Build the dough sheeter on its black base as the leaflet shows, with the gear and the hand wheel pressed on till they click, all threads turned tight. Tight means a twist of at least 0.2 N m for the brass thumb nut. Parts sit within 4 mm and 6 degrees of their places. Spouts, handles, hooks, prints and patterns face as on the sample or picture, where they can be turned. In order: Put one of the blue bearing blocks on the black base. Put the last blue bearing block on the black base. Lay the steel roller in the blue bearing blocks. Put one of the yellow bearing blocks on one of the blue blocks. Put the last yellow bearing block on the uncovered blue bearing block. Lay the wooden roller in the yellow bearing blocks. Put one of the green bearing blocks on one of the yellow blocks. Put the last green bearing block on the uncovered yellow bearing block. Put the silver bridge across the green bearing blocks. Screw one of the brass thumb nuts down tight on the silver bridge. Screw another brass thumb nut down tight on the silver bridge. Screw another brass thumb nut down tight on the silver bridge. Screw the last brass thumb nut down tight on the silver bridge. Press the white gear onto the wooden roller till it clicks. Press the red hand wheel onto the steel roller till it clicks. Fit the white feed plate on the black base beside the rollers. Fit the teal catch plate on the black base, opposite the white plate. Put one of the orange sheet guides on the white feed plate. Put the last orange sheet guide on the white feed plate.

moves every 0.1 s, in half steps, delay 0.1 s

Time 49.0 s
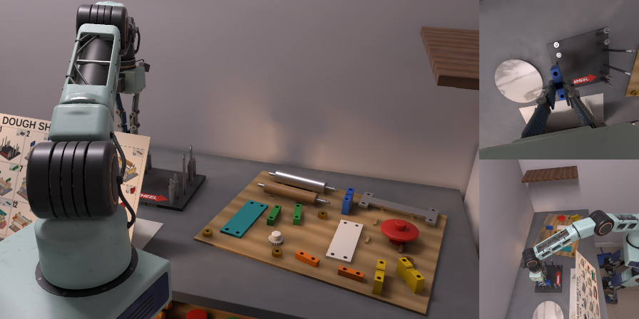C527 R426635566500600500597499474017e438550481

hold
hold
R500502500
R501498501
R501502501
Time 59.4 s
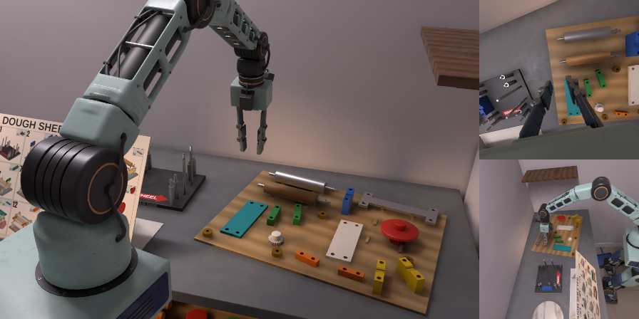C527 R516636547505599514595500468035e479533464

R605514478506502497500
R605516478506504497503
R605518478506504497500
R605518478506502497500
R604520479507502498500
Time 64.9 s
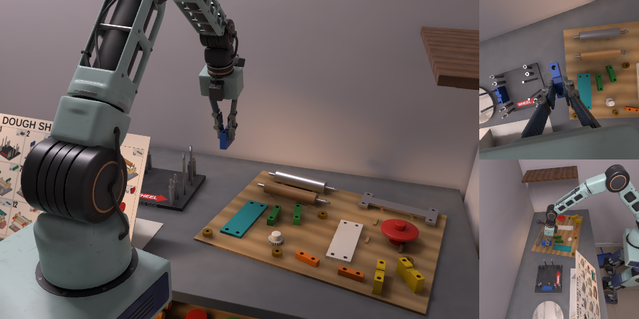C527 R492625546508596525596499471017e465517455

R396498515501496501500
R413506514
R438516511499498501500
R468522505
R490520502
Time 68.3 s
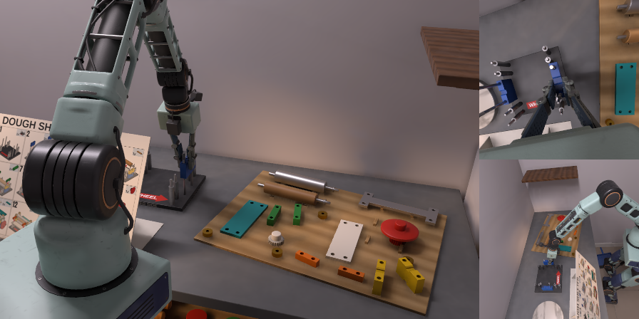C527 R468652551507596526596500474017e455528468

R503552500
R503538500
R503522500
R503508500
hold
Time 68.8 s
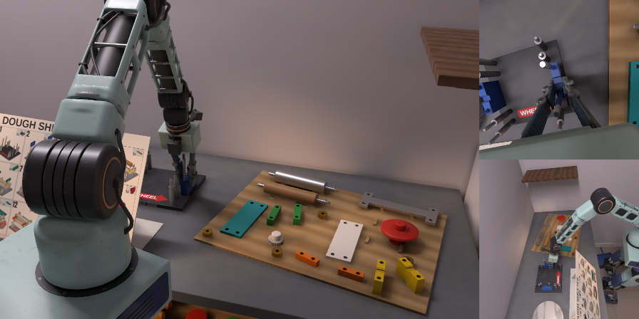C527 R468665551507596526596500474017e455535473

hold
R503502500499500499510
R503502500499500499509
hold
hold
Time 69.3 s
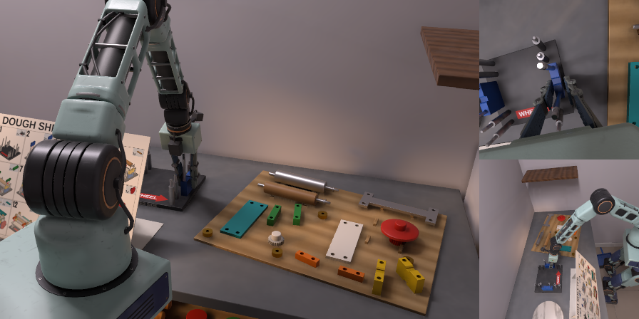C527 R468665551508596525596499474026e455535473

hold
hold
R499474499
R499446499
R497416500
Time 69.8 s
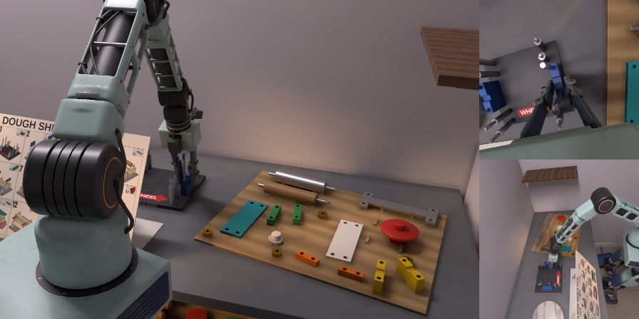C527 R468661551508596525596499474026e455534472

R503402500500498500500
R521404504500490497500
R545418504498480493503
R570446508495468490500
R585470511497458489503
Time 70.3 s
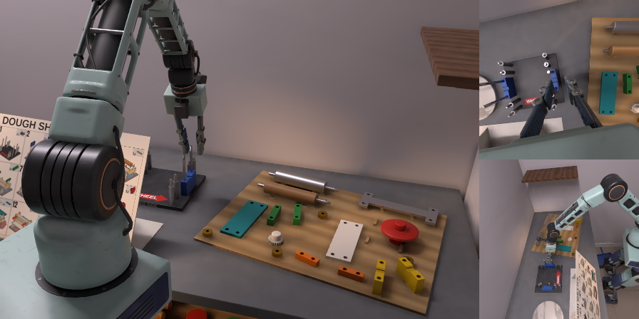C527 R475637551509596526599495484029e457522462

R594490511497456489500
R594498511497456486500
R592504510497456486500
R592508510497456486505
R595512509497456486500
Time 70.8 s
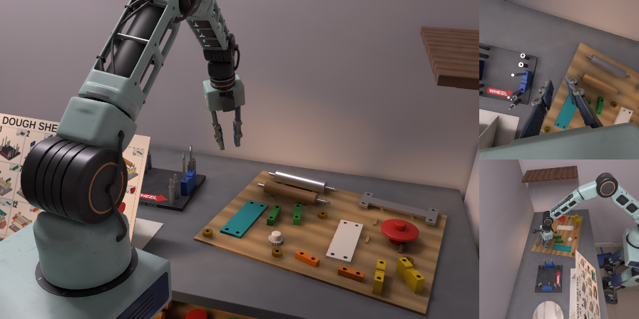C527 R500636554510596526595483526033e473526462

R589514510497456486500
R589516510497456486500
R594518511497456486504
R594524511497456486500
R594530511497456486500
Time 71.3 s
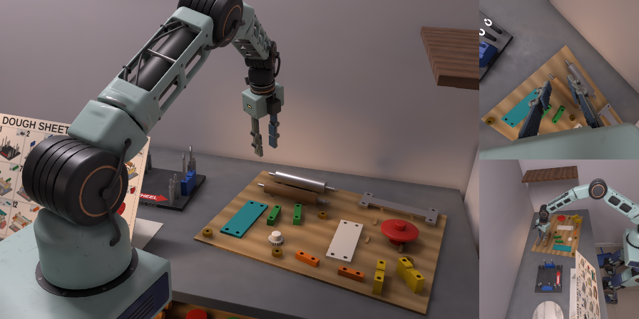C527 R528641557512596526570474567041e492542463

R592538512497458486503
R590548512497460486500
R566556512497470489500
R539556509498482493500
R517540508
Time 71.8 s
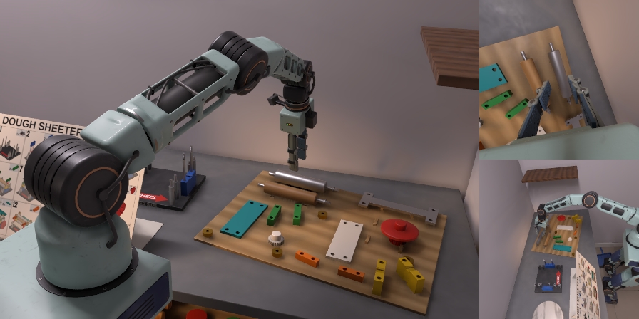C527 R547654560513596525543472586044e501564467

R507524507
R502510504501500499500
R499504501
hold
hold
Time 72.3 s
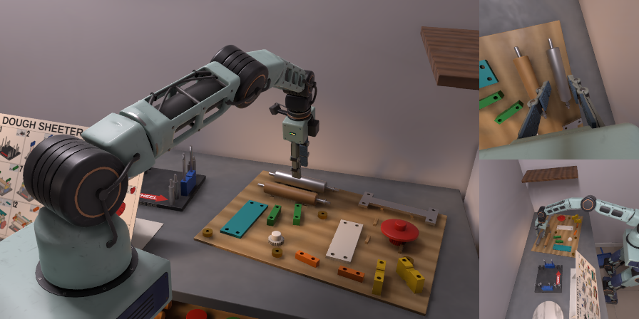C527 R548657561513596526542471586044e501567468

hold
R503520508
R506538514
R506552517
R508550515
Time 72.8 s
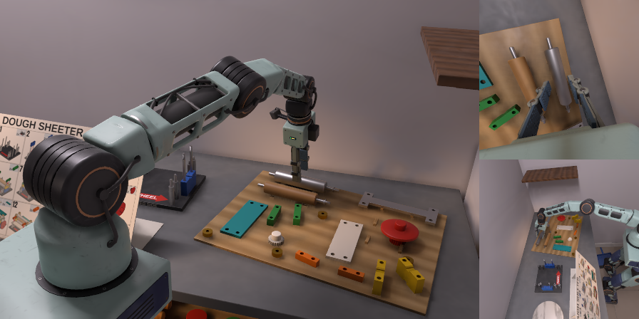C527 R549662563513596526543471586044e500572469

R505540510
R503524506
R503508503
hold
hold
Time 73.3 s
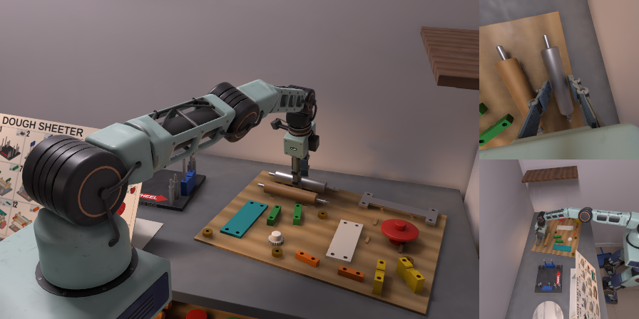C527 R550669565513596526543471586044e498586472

R500500500500500500460
R500500500500500500460
R500500500500500500460
R500500500500500500464
hold
hold
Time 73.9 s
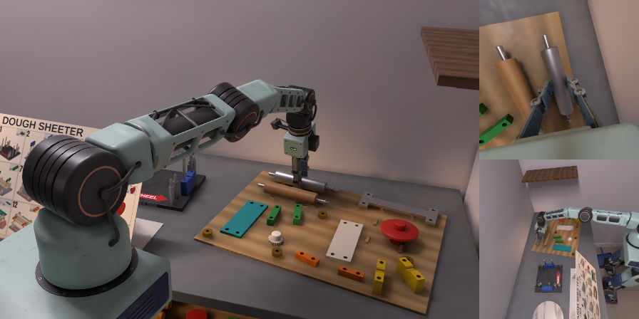C527 R550669565513596526542471586035e498586472

hold
hold
R499488499
R499474499
R496448499
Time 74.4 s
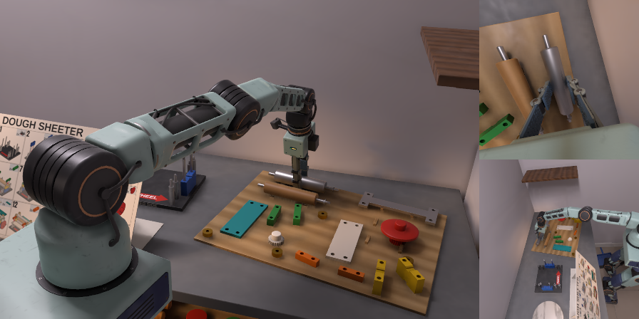C527 R550669565513596526543471586034e498585472

R489426498
R474406495499498501500
R457400493
R436408495496496502500
R422422496493496502500
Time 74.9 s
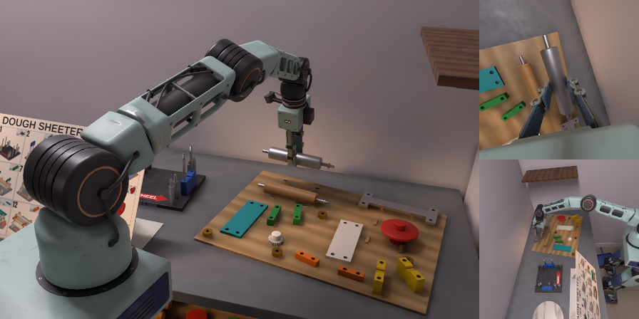C527 R541645563512596525541472587034e497559468

R411434496492496503500
R405444496492494503500
R399456496492494503500
R395464495492494503500
R392472495492494503500e465464500
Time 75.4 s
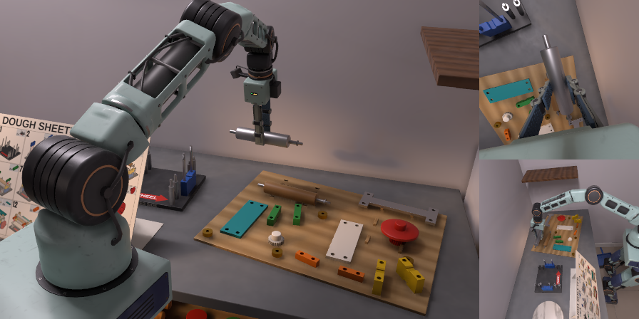C527 R518633562510598518538479590034e488546468

R394476497492494503500
R392480498492494503500
R391482497492494503500
R391484494492494503500
R392486495490494505500
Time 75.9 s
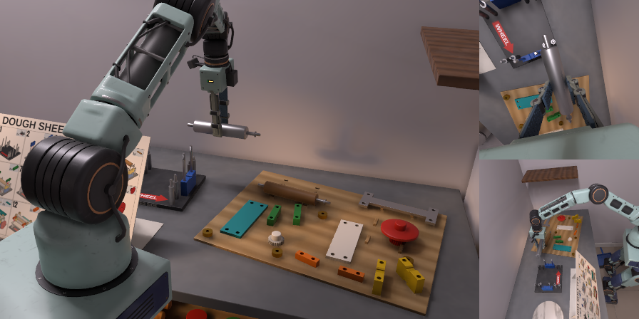C527 R488628561507599511533487593034e477538469

R394490497490494505500
R391496497493494504500
R391506494493492504500
R396514494492494503500
R416538499494496503500
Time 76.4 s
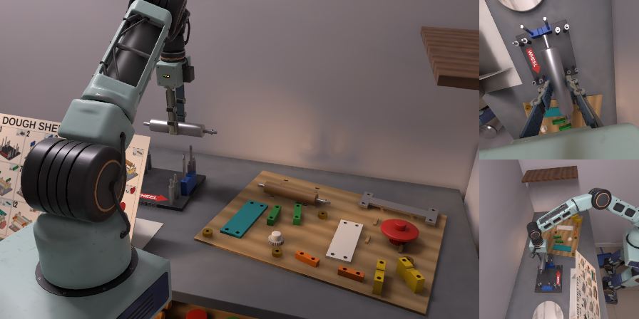C527 R456628560503600503528496596034e463538474

R438560499494496503500
R470584497
R491596497
R501586499
R503564500
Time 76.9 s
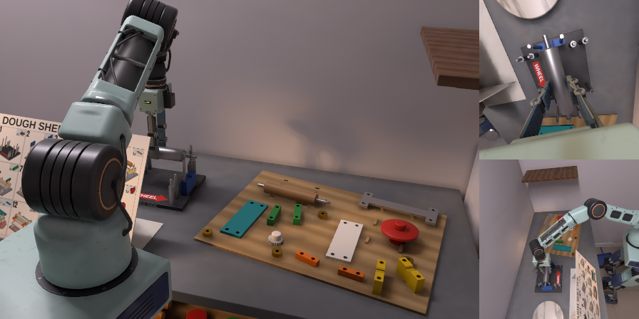C527 R448650560501600500526500597034e460548480

R500542500
R500522500
R501508499
hold
hold
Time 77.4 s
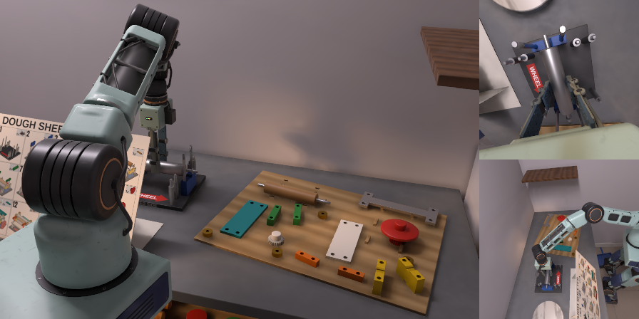C527 R448657560501600500526499597034e460551481

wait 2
R500502500
R500510500501500501500
R500514500
R499512499
R499510499
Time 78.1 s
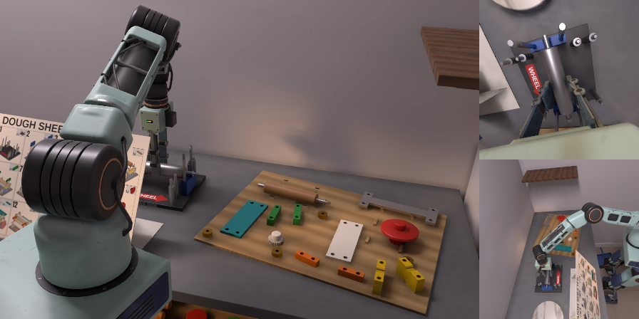C527 R448660560501600501526499597034e460552482

R500508500
hold
hold
hold
R499502499500500500510
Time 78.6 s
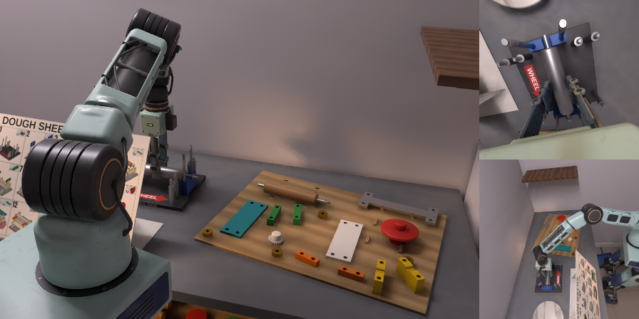C527 R448661560501600501526499597034e460553482

hold
hold
R500500500
hold
hold
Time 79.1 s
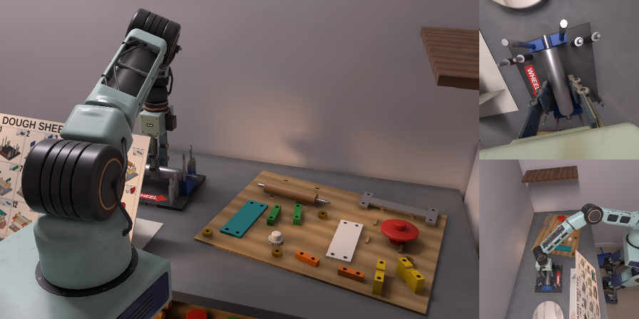C527 R448661560500600501526499597045e460553482

hold
R500476500
R500448500
R500418500
R501402496
R516406485499502499500
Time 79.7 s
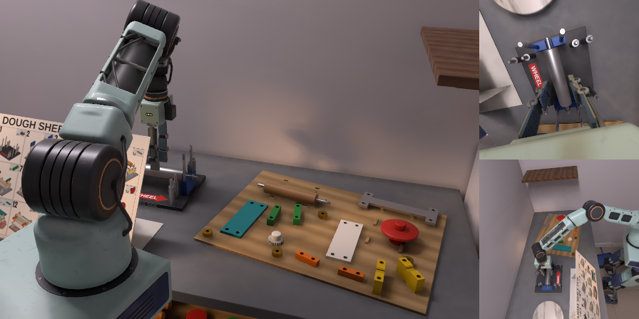C527 R448648560501600501526498597045e460545478

R536418470499502499505
R559446454
R577468441499500499507
R585486435497502497500
R585494435497502497503
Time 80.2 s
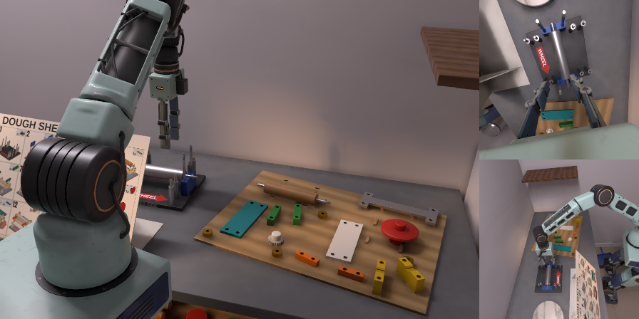C527 R462632548502600501527498596054e469529466

R585502435497502497500
R588508432497502497504
R587510433
R588512435499502499504
R588514435500502497500
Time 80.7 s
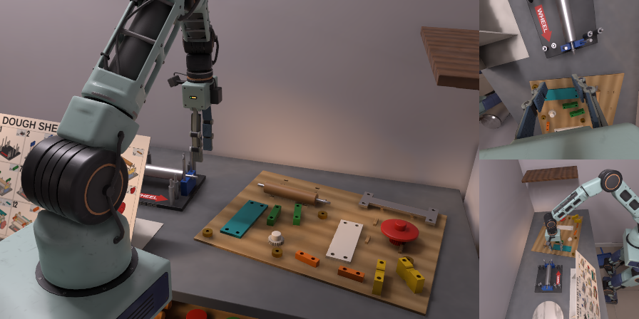C527 R486634530504600500529499596063e478521453

R585514435498502496503e534488461
R585512435
R587514433497502497504
R587514433
R587514433498502496504
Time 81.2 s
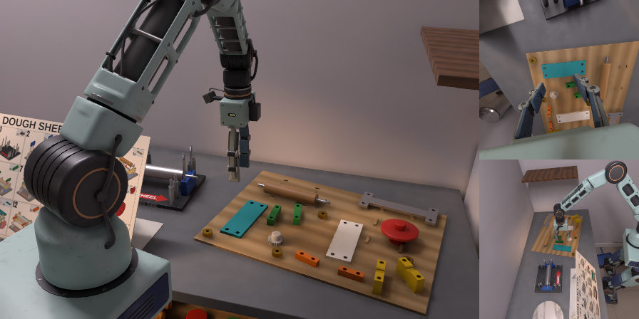C527 R507637514506600499530499595073e486518445

R587514433
R585514435499502499503
R585514435499504499500
R585514435498502496504
R585514435498502496500
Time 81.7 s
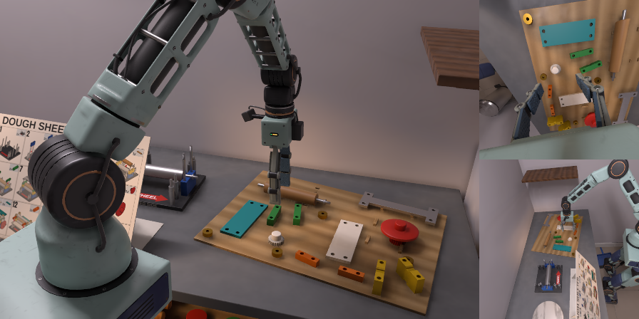C527 R531641495508600497532500595081e494518436

R587514433498502496503
R590516433
R587516433500502497504
R585516435500502497500
R585518435498502496504
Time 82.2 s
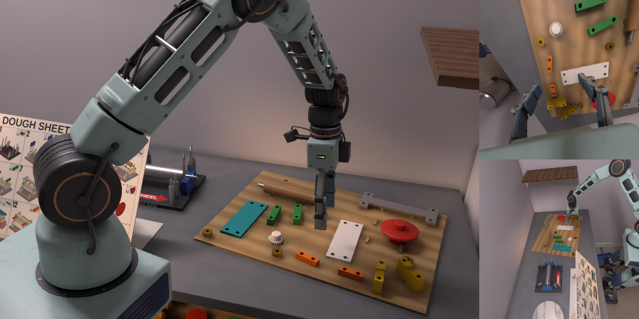C527 R556646475510599496534500594092e505523426

R585524435
R581528436500502497500
R566530447500502497500
R547530464
R523528484
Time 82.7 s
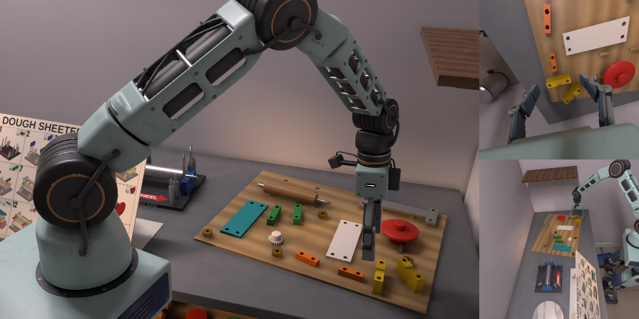C527 R576652460512599495535500594097e514529420

R507522496
R500510500
hold
hold
hold
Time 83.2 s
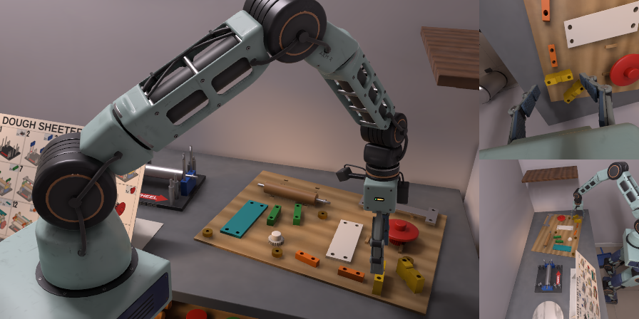C527 R579656458512599495535500594097e516533420

hold
R500518500
R500534497499498499500
R500542497
R500538500
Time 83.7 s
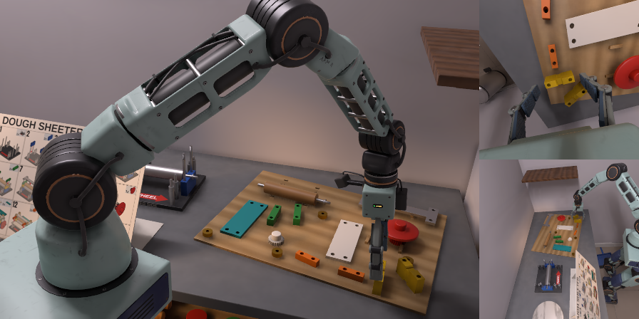C527 R579661458513599495534500594097e517535421

R500528500
R500516500
R500508500
R500502500
hold
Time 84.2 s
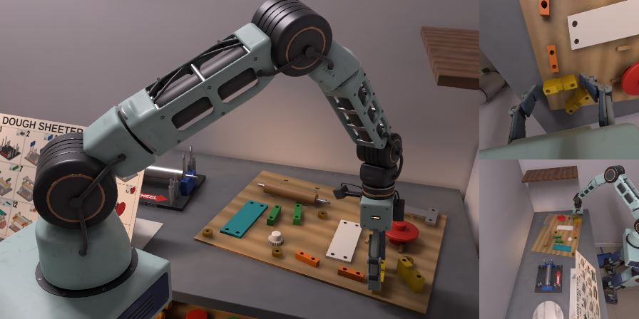C527 R579667458513599495534500594097e519538423

R500498500500500500460
R500500500500500500460
R500500500500500500460
R500500500500500500460
R500500500500500500460
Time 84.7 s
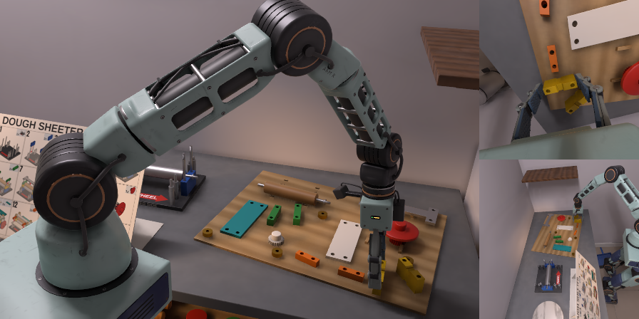C527 R579666458513599495534500594075e519538422

R500500500500500500490
R500500500500500500490
R500500500500500500490
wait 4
R497476503
R492450506
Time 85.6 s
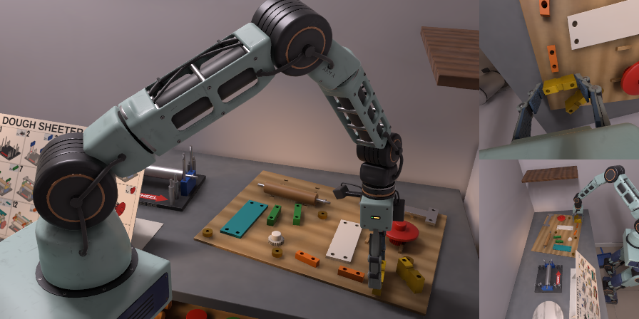C527 R579666458513599495534500594075e519538422

R474426519500498500500
R453420533
R436428545
R425442554
R419456558500498500500
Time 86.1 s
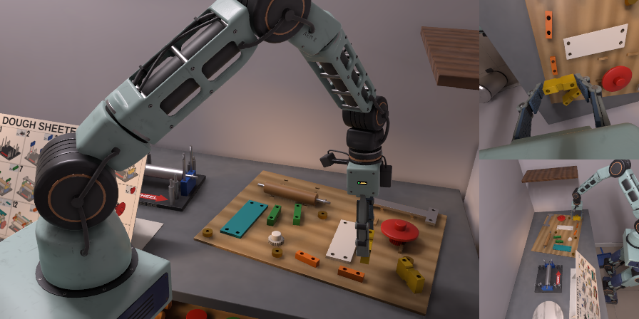C527 R569649464514599495533500594075e509525422

R413464561
R411472560
R412476562500498503500
R413480561
R410482564
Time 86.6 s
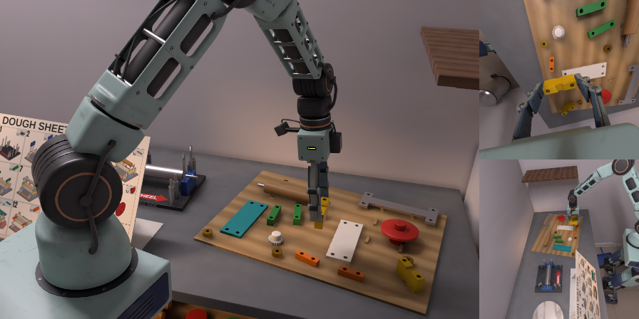C527 R546639481514599496532499595075e496516429

R409484563
R409484563500498500500
R409486563
R410486564500498500500
R410484564
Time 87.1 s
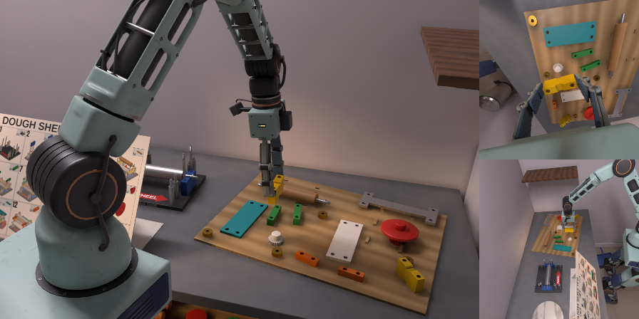C527 R519635499514599496531499595075e483513438

R410484561
R409484563500498500500
R409484563
R410486564501498501500
R410486564501498501500
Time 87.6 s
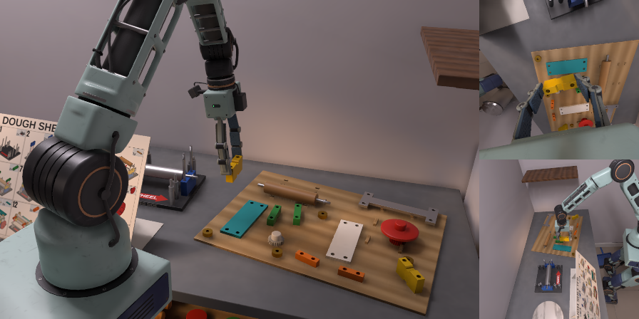C527 R494630517515599496530499595075e474515448

R412486562500498500500
R409484563
R410486561500498500500
R410486561
R412486562501498501500
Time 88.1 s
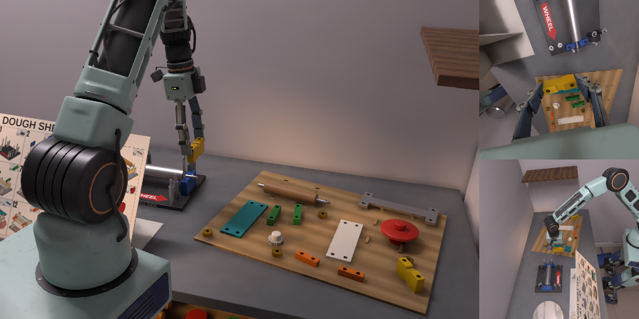C527 R470626534515599496528500596075e465521460

R412486562
R413488561
R412490562501498499500
R410494564
R409498563
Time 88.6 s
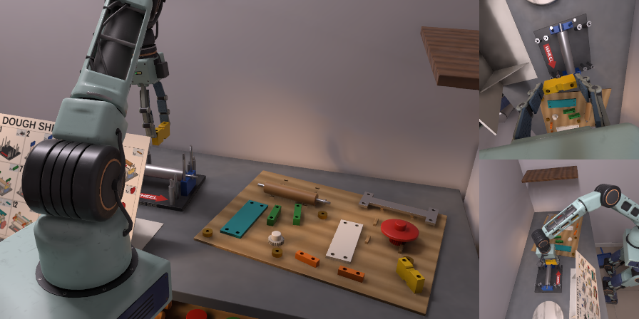C527 R448623550515599496527499596075e455531470

R413506561501498501500
R420514557
R441526543
R467534524
R489528512
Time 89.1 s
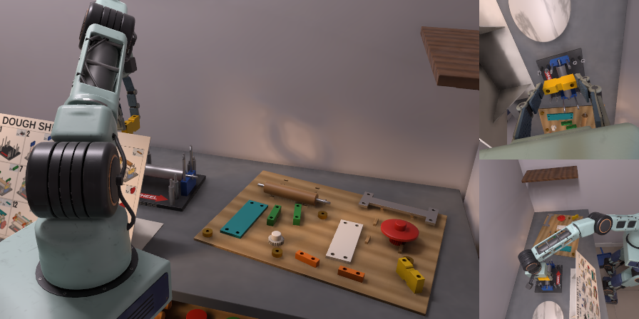C527 R425625565515599496526500597075e438553483

R499520504
hold
R500502500
hold
hold
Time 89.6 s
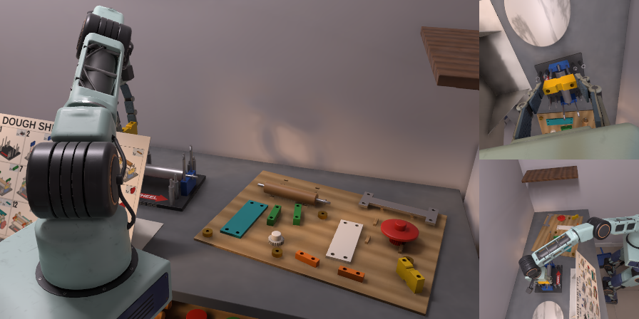C527 R424630566514599497526499597075e437556484

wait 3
R500506503
R502514504
R500520503
R500520500
R500518500
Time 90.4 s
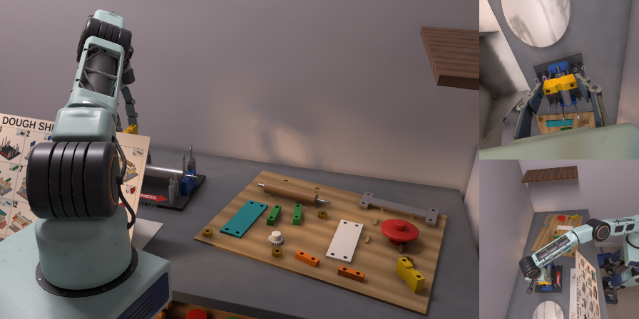C527 R424633567514599497526499597075e436558484

R500516500
R500516500
R500516500
hold
hold
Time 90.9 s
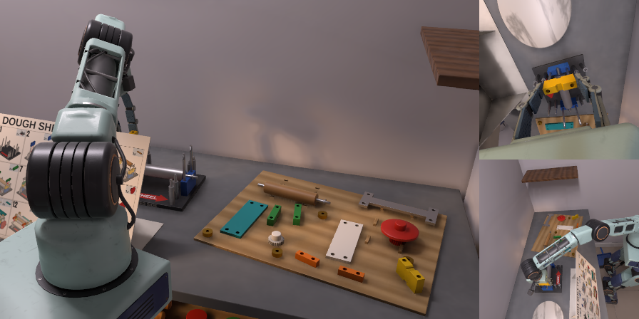C527 R424638567514599497526499597075e437559485

hold
R500500500
R500504500
R500516500
R500532500
R500546500
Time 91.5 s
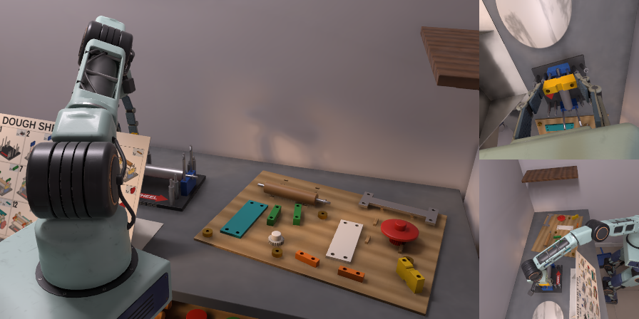C527 R424640567514599497526499597075e437560485

R500552500
R501546501
R501538501
R500528500
R500516500
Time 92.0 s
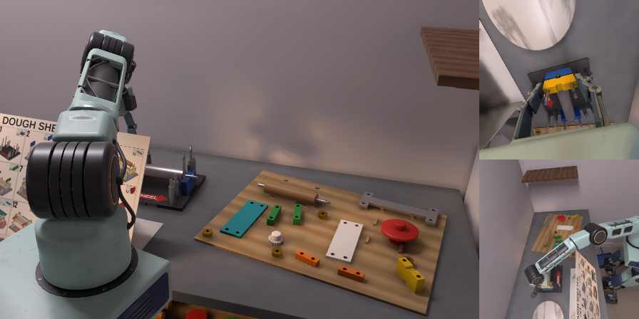C527 R424652567514599497526499597075e437565486

hold
R501504501
hold
hold
R500504500500500500510
R500504500500500500509
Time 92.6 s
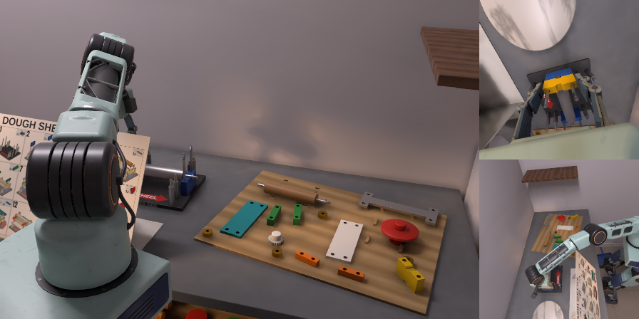C527 R424653567514599497526499597075e437566486

hold
hold
hold
hold
R504476498
R511452497503500500497
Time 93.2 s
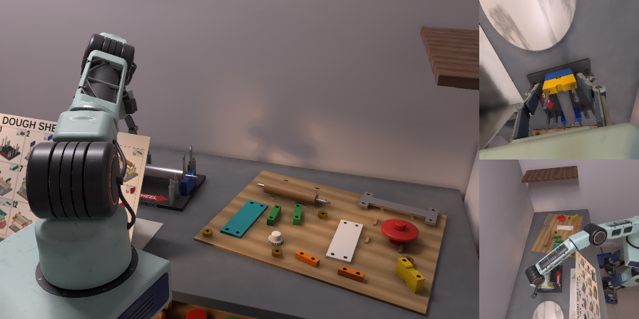C527 R424654567514599497526499597084e437565486

R536440487506500503500e549420480
R564446475507500507496
R585458467510500510500
R592470460512502511497
R593476456512506511500
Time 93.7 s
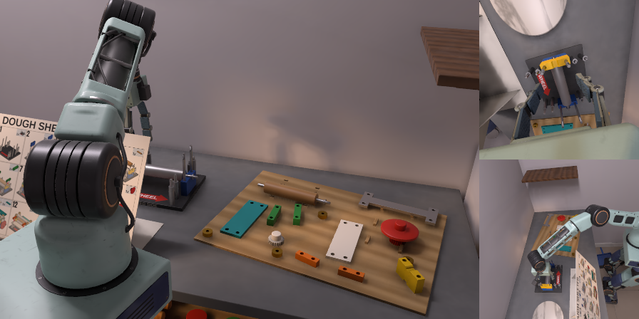C527 R440640561509599505526493596079e456540476

R593482456512512511496
R593486450510518510500
R590492447510522510496
R582496445509528511500
R579502442506532511496
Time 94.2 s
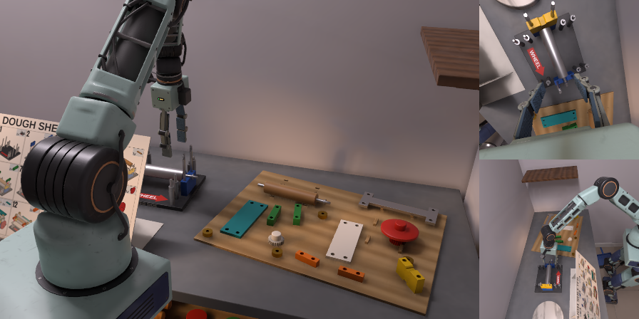C527 R463637549502599515539485591069e470526462

R581506439503532508500
R583510438500530508500
R584512439500526508500
R587514439500522506495
R588514438502520504500
